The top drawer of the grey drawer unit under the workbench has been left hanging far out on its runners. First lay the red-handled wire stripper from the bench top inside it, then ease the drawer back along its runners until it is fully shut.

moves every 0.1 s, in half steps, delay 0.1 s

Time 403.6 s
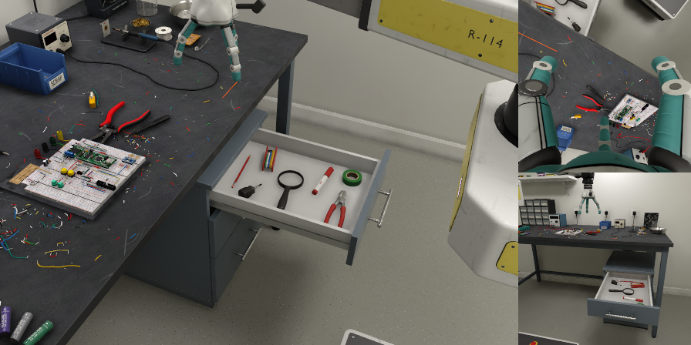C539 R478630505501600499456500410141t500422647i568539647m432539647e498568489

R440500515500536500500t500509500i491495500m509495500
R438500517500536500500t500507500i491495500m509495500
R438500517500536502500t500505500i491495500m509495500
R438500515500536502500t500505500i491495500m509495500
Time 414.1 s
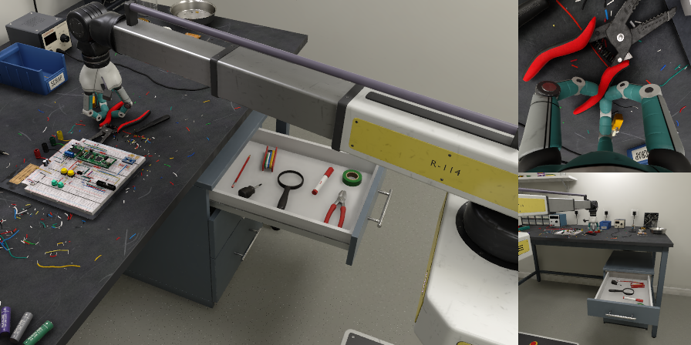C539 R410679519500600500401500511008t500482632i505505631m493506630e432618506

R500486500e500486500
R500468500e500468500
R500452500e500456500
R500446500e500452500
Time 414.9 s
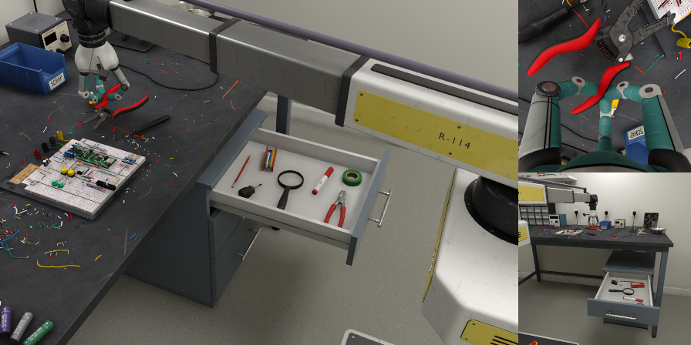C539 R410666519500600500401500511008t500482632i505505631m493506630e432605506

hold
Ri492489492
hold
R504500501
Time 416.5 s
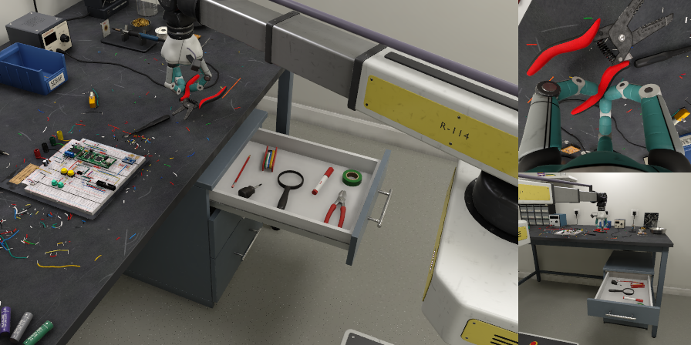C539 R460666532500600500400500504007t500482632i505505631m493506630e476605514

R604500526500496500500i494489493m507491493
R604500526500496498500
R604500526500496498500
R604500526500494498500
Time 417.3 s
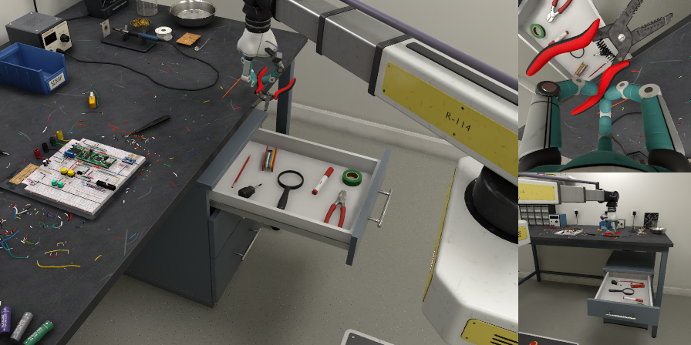C539 R503666543500600500400500497007t500482632i505505631m493506630e516605522

R605500528500496498500
R600500526500496498500
R583500519500496500500t500513490i495488493m506491493
R559500514
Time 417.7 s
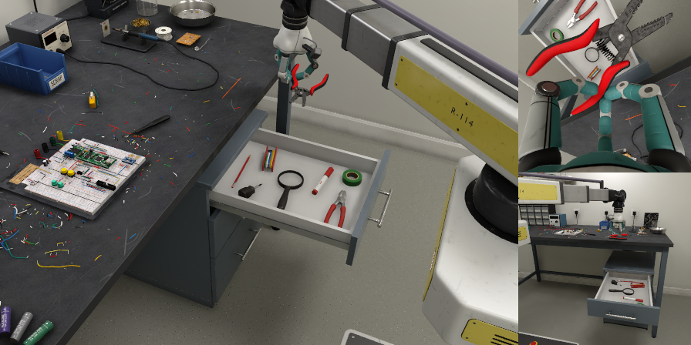C539 R525666548500600500400500494007t500482632i505505631m493506630e535605525

R532500508
hold
R500500500
hold
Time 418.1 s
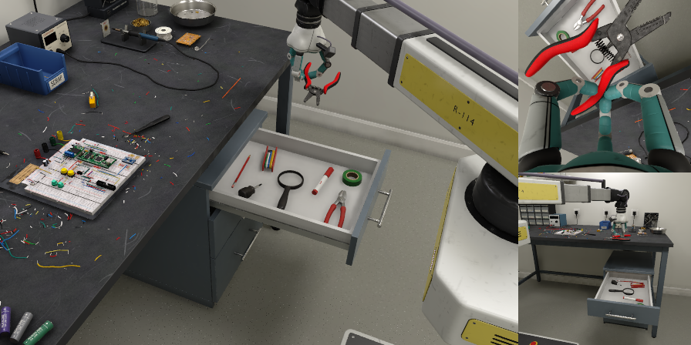C539 R530666550499600500400499494008t500481632i506504631m493505630e542605527

R502500498
R513500494500498498500
R524500487
R532500484500498500500
R530500486
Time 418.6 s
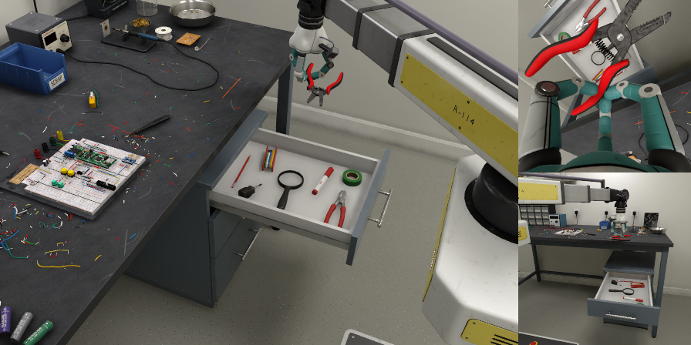C539 R533666548500600500400500493008t500481632i506504631m493505630e544605526

R519500492
R508500497i495489494m505491494
hold
hold
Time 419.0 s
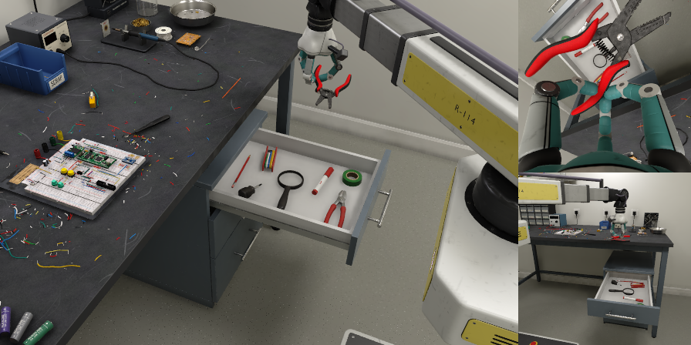C539 R537666546500600500400500492008t500481632i506504631m493505630e548605523

hold
R498504500
R500510500e498510498
R500516500e500518498
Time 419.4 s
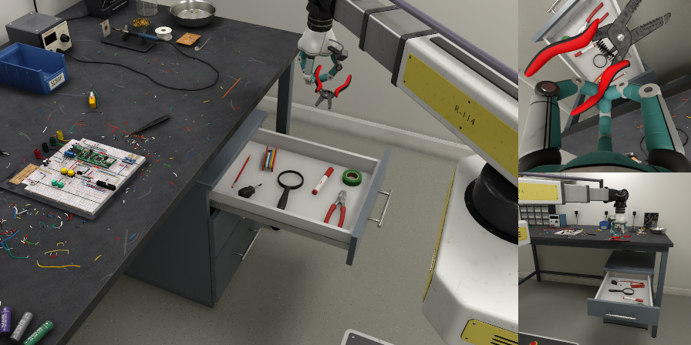C539 R537667546500600500400500492008t500481632i506504631m493505630e548605523

R500522500e500524498
R500530500e500530498
R500538500e500538498
R500544500e500542498
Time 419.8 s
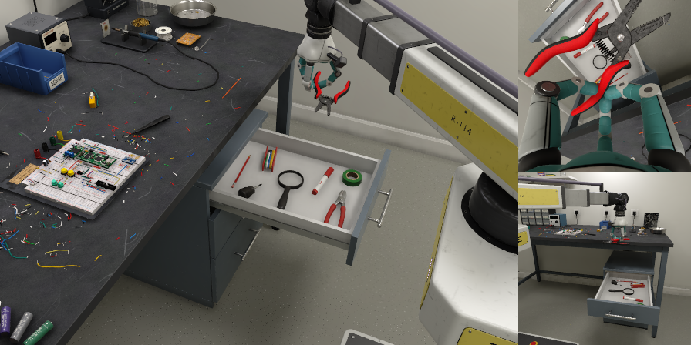C539 R537672546500600500400500492008t500481632i506504631m493505630e548609523

R500548500e500546498
R500554500t500514490m504490494e500546498
R500558500e500546498
R500560500e500546498
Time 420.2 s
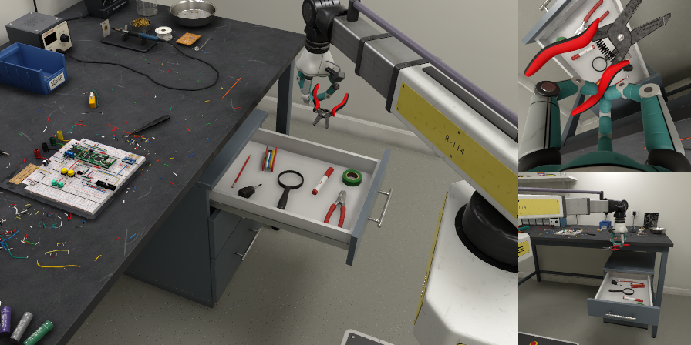C539 R537682546500600500400500492008t500481632i506504631m493505630e548619523

R500560500e500546498
R500558500e500546498
R500560500e500546498
R500558498e500546498
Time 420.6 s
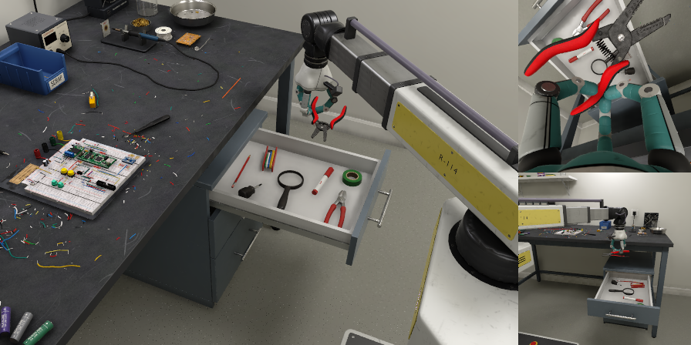C539 R537692546500600500400500492008t500481632i506504631m493505630e548629523

R500558498e500546498
R500558500e500546500
R500558500e500546500
R500558500e500546500
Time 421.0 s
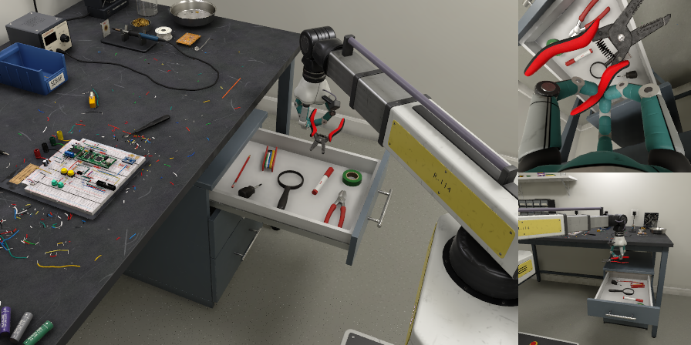C539 R537702546500600500400500492008t500481632i506504631m493505630e548639523

R500558500e500546500
R500560500e500546500
R500556500e500546500
R500558500e500546500
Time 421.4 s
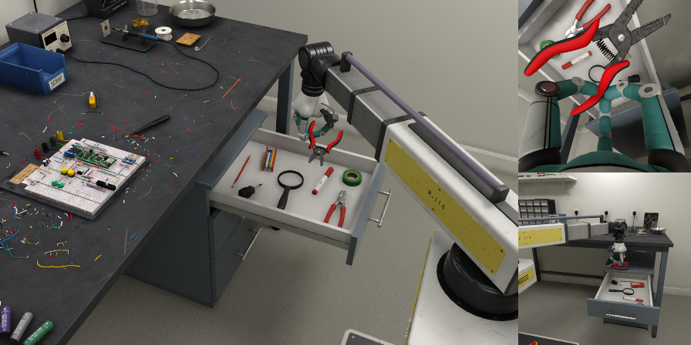C539 R537712546500600500400500492008t500481632i506504631m493505630e548649523

R500558500e500546500
R500560500e500546500
R500560500e500546500
R500560500e500546500
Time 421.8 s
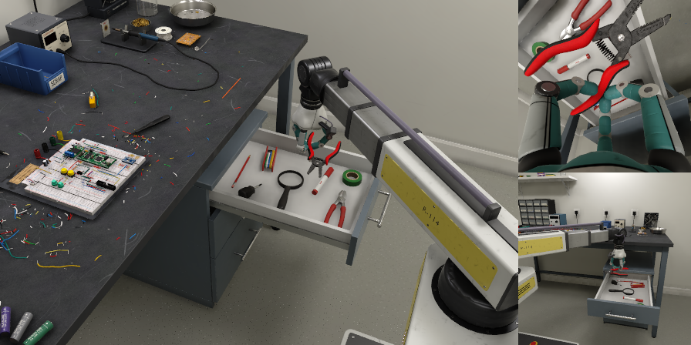C539 R537722546500600500400500492008t500481632i506504631m493505630e548659523

R500560500e500546500
R500560500e500546500
R500560500e500546500
R500558500e500546498
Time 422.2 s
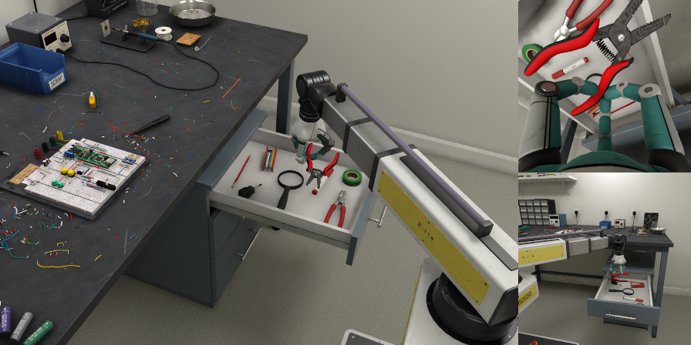C539 R537732546500600500400500492008t500481632i506504631m493505630e548669523

R500560500i495490494m503490494e500546498
R500558500e500546498
R500558500e500546498
R500556500e500546498
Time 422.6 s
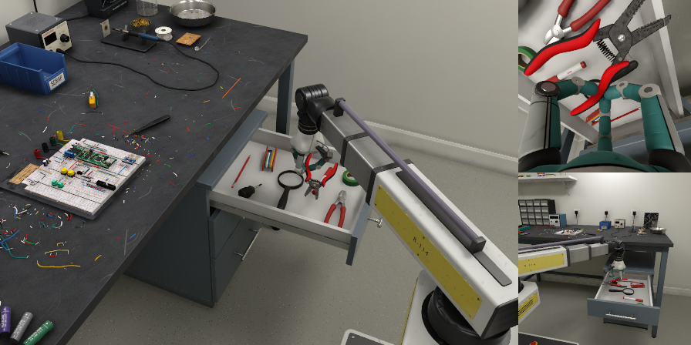C539 R537742546500600500400500492008t500481632i505504631m492505630e548679523

R500558500e500546498
R500558500e500546498
R500558500e500546498
R500558500e500546498
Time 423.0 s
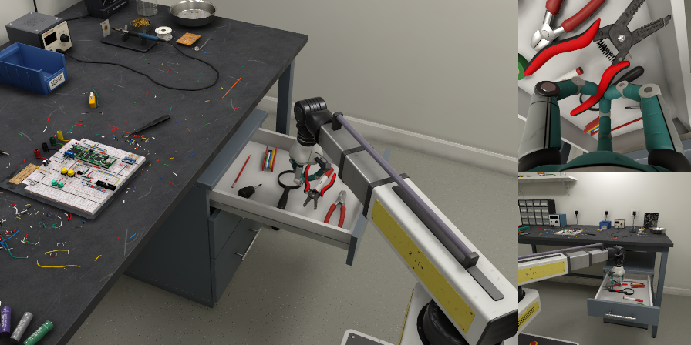C539 R537752546500600500400500492008t500481632i505504631m492505630e548689523

R500556500e500546498
R500552500e500546498
R500544500e500546498
R500534500e500534498
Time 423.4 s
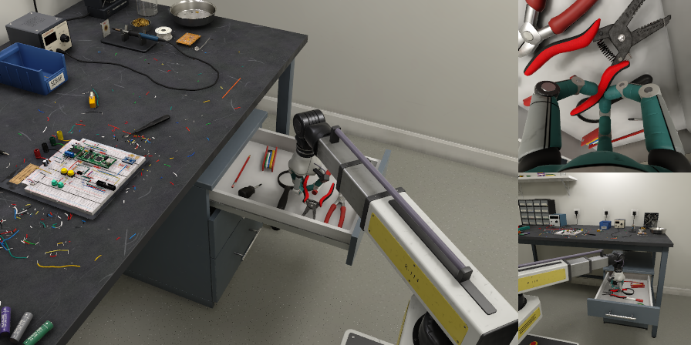C539 R537762546500600500400500492008t500481632i505504631m492505630e548699523

R500522500e500524498
R500512500e500514498
R500506500e500508498
hold
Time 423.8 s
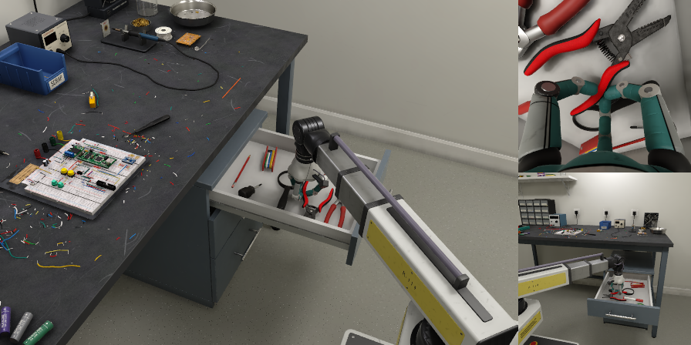C539 R537766546500600500400500492008t500481632i505504631m492505630e548704523

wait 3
R500502500
hold
R500504500
R500506498
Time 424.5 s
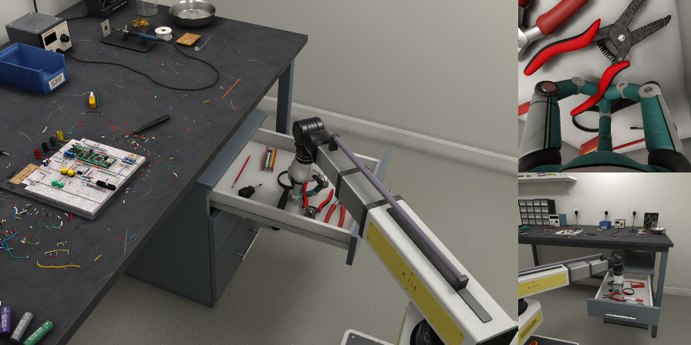C539 R537766546500600500400500492008t500481632i505504631m492505630e548705523

R500508500
R500508500
R500508500
R500508500
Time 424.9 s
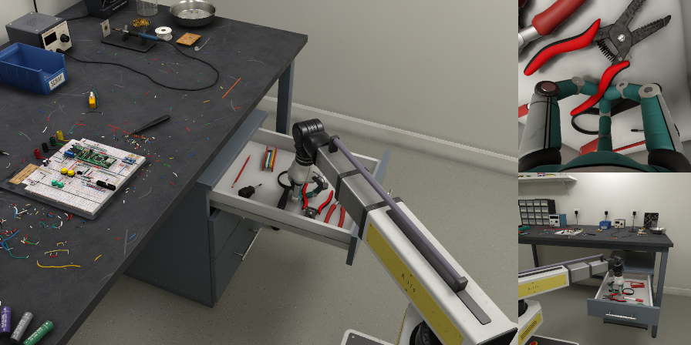C539 R537768546500600500400500492008t500481632i505504631m492505630e548706523

R500508500
R500510500
R500510500
R500510500
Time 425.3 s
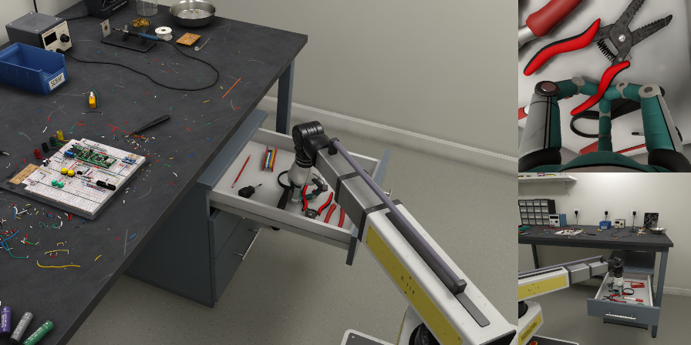C539 R537770546500600500400500492008t500481632i505504631m492505630e548708523

R500510500
R500510500
R500508500
R500508500
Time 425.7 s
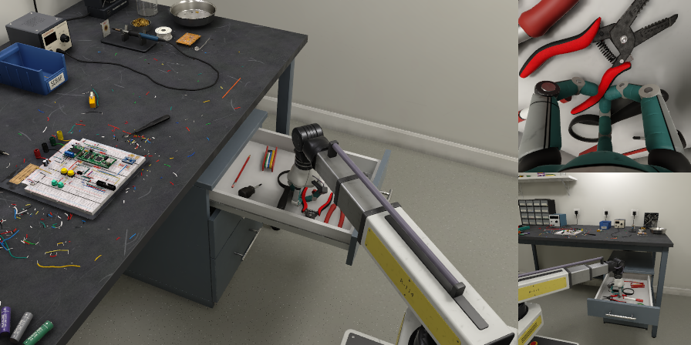C539 R537772546500600500400500492007t500482631i505505631m492505631e548710524

R500498500e500498500
Rt500511496i489492491m510493492
hold
hold
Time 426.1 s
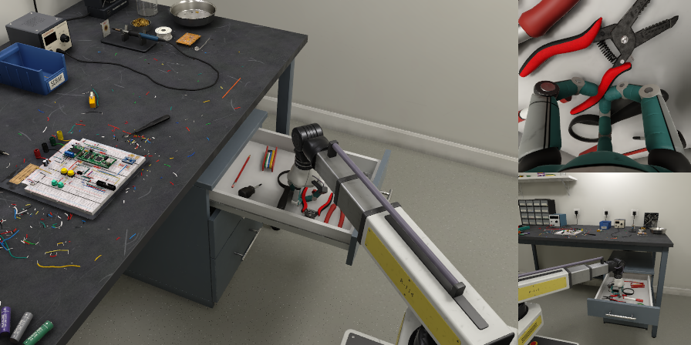C539 R537772546500600500400500492008t500482631i505505631m492505630e548710524

hold
Rt500506497i495495495m506496496
Rt500499500i500499500m500499500
Ri501500500m499500500
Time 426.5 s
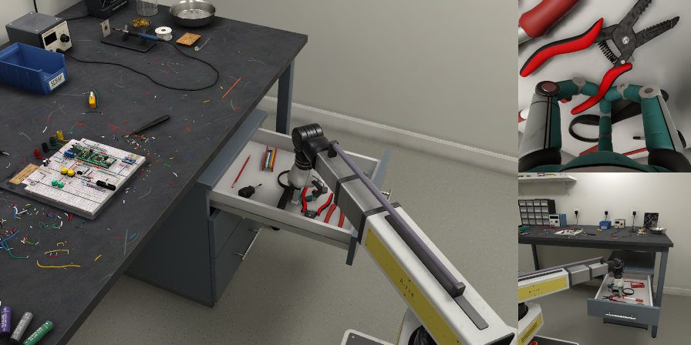C539 R537772546500600500400500492008t500482632i505506631m492506631e548710523

Rt500499500i501500500m498500500
Rt500499500
Rt500499500i501500500m499500500
Rt500495500i505502500m495502500
Rt500491500i514505500m488506500
Rt500490501i518507500m489505501
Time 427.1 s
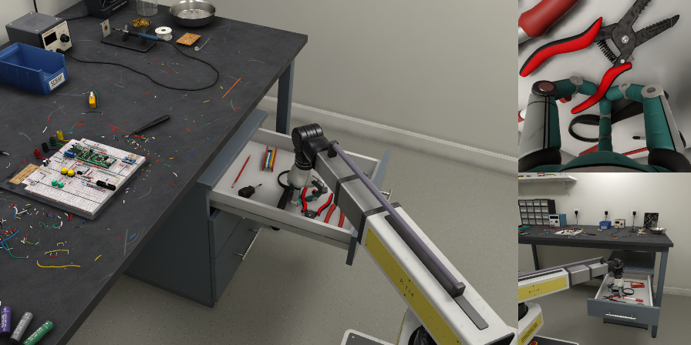C539 R537772546500600500400500492015t500478631i508508631m489508631e548710523

Rt500492501i512504501
Ri505502501
Rt500501501m499500501
Rt500501501
Rt500502501
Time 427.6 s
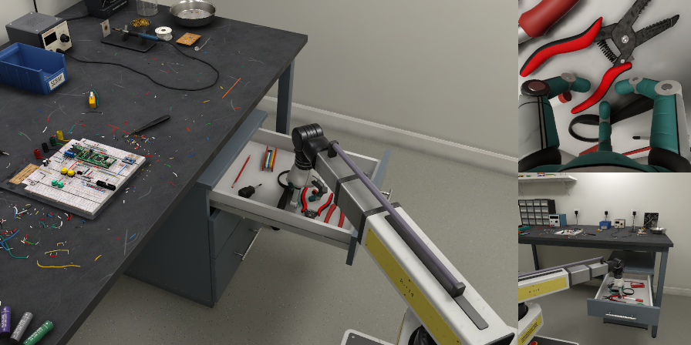C539 R537772546500600500400500492036t500470632i521512632m479512632e548710523

hold
Rt500502501
Rt500505501i500499501
Rt500504499i496497498m504498498
Rt500508497i491494495m510494495
Rt500510495i486492492m514492492
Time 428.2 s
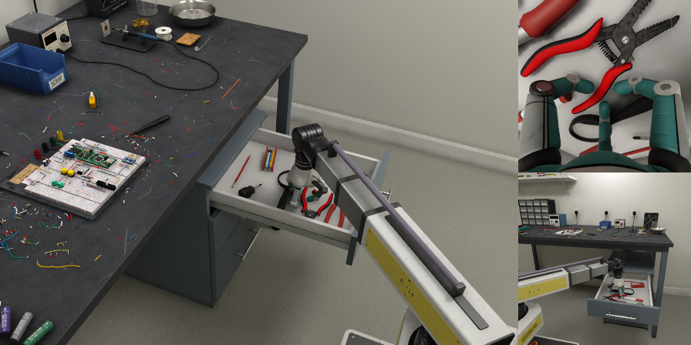C539 R537772546500600500400500492030t500475632i519511631m481511631e548710523

Rt500508497i490494495m510494495
Rt500496503i507504505m492504505
Rt500495504i512505506m488506506
Rt500494504i514506507m486506506
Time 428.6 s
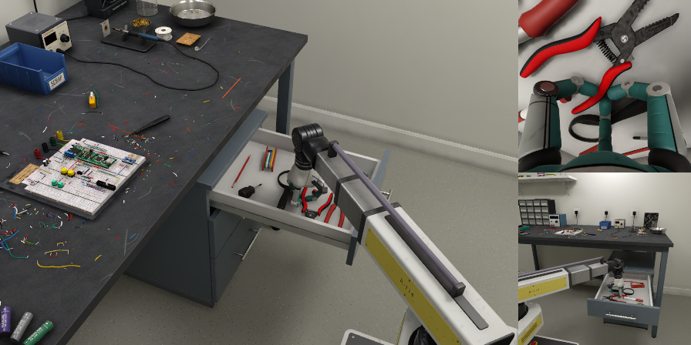C539 R537772546500600500400500492019t500480631i513508629m487508629e548710523

Rt500497502i505503502m495503502
R500502500501500504500i502502501m497501501
R500500500504500509500
R502498500508500519500i502501502
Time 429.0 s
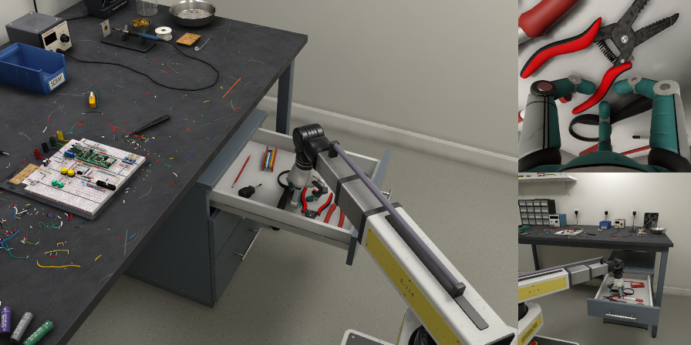C539 R537772546498600500400498492031t500477631i520511632m480512632e549710523

R504494499511500528500m499501501
R504490499514500534500t500498503i501501502m501500500
R504484499517500536500i500500501
R504478499517500536500i499500500
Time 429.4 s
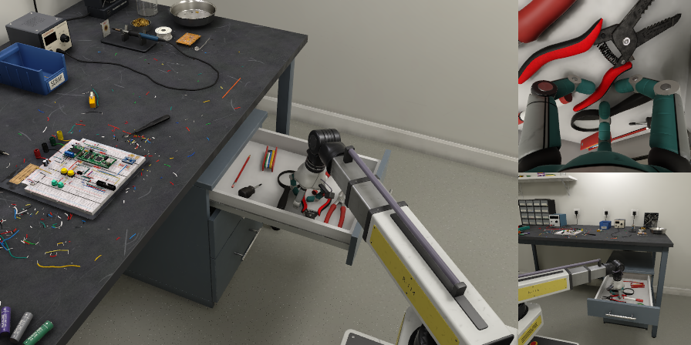C539 R537770546479597508402480491033t500476633i522512634m479512633e558710518

R504472497515500536500i499499499
R504468497515500536500t500501499
R508464499515502536500
R514460497513504536500
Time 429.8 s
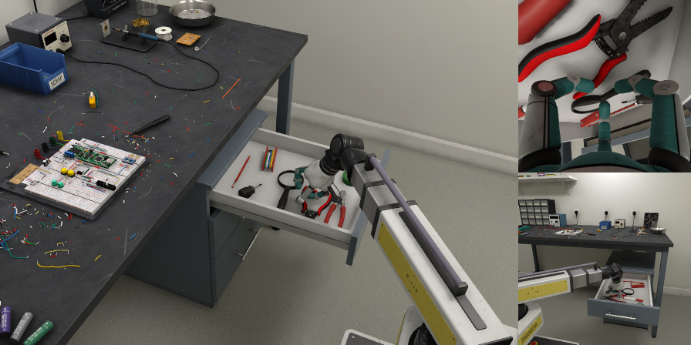C539 R537764546455587518411457488033t500475634i521512633m479512633e571710511

R520456496510504535500t500501499
R525452493510506535500
R529448493508506535500
R535446492506508535500t500503500i496498500m503498500
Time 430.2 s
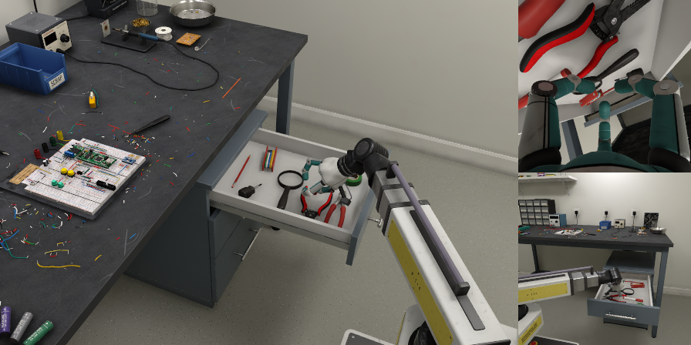C539 R541754546435571527424436487032t500476633i521512633m479512633e584710505

R541444492503508536500t500505500i495497500m505497500
R555446490498510535500
R574454491492512532500t500504500i495497500m505497500
R590462490487514529500t500503500i495497500m505497500
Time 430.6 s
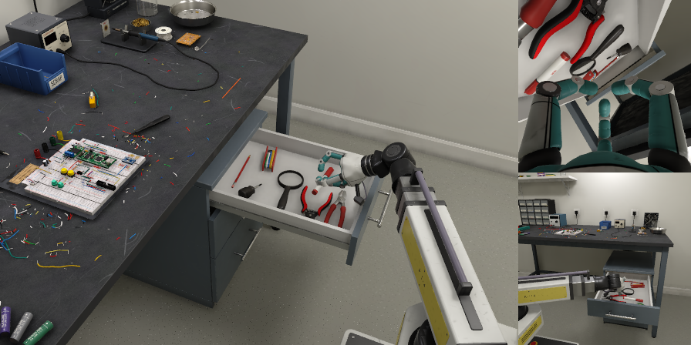C539 R551743544421553532442419491023t500481633i517509633m483510633e598710499

R600470490482514526500t500503500i495497500m505497500
R605478485481514520500t500504500i495497500m505497500
R607488483482510513500t500504500i495497500m505497500
R604496479485508509500t500504500i495497500m505497500
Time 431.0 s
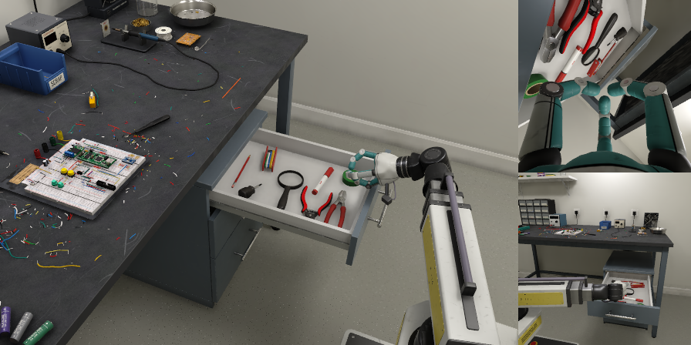C539 R572737541417543535456410506012t500485633i511506633m489506633e617710495

R604502477487506504500t500505500i495497500m505497500
R593514475489504496500t500505499i495497499m505497499
R575532478487504486500t500505500i496498499m504498499
R548548483487502476500t500505500
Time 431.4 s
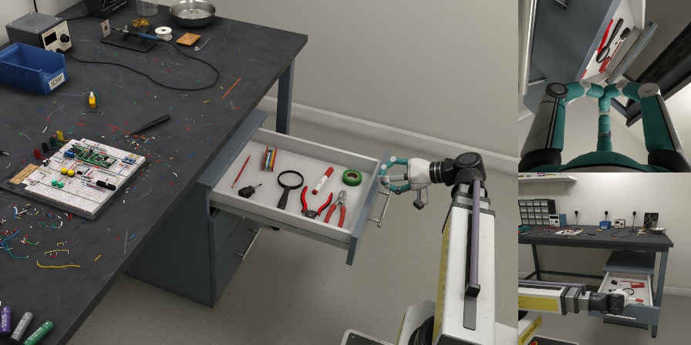C539 R592739537418546534457411516001t500490633i507503634m493503633e634710492

R525558491486500468500t500505500
R509562496486500466500t500502498i496498497m504498497
R504560499485500464500t500502497i494497496m506497496
R500550500488500468500t500502497
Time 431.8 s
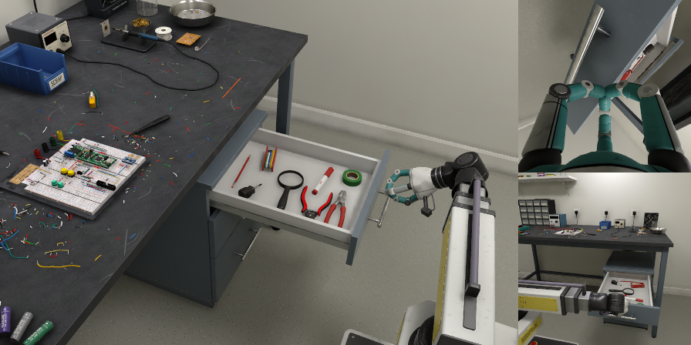C539 R598751535430565529440424525000t500492633i507504634m493504634e634710492

R498538500489500475500t500503498
R500524500493500483500m505497497
hold
hold
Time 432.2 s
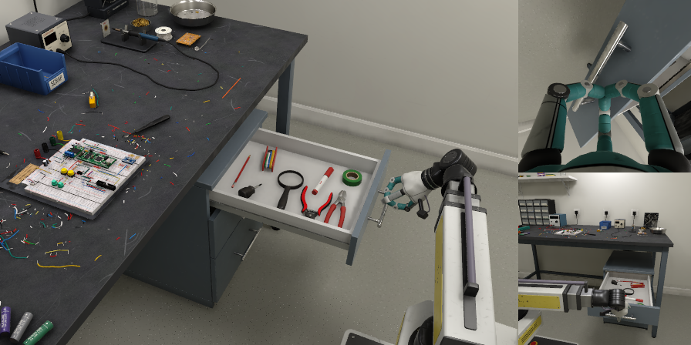C539 R598758534441577524429436529000t500492633i506503634m494503633e628710495

hold
R491500504
R481500508i495497496m504497497
R477500510
R477500508
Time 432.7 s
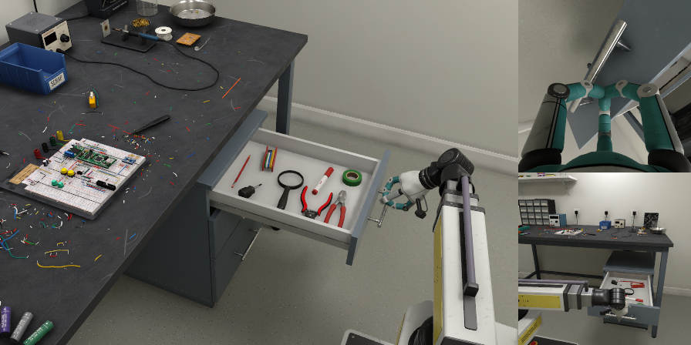C539 R596758535441577524428437529000t500492633i506503634m494503633e627710495

R475500511
R474498511i496497496
R466498514
R455498518i496498497
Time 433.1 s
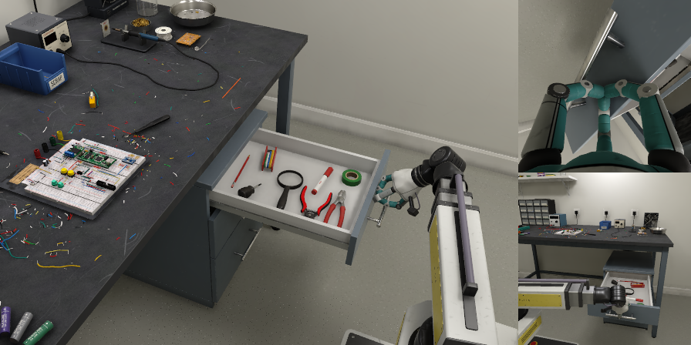C539 R592758537442577524428437529000t500492633i506502634m494502633e623710497

R445500522t500503498
R438500526i496499497m503499497
R428498529
R421498533
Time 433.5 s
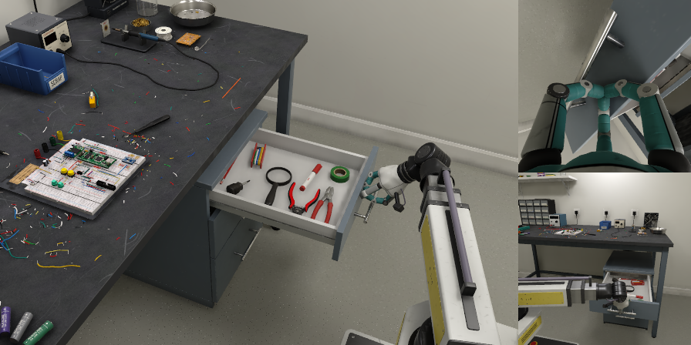C539 R581758541442577524428437529000t500491633i506502634m494502633e615710501

R417498535t500502499
R417498535
R417498535
R419498533
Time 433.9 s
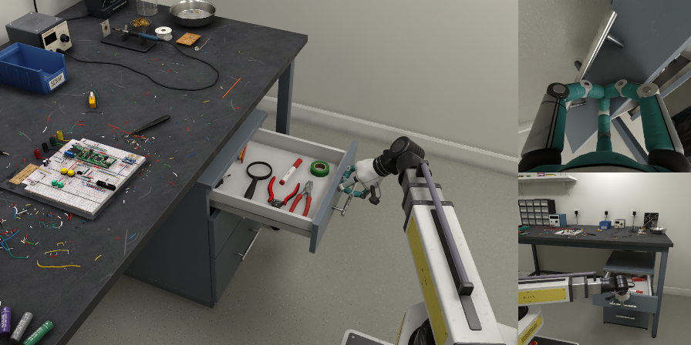C539 R565758548441577524428437529000t500491632i506502633m494502633e602710508

R419498533
R419498533m503500498
R417498535
R419500535i497500498
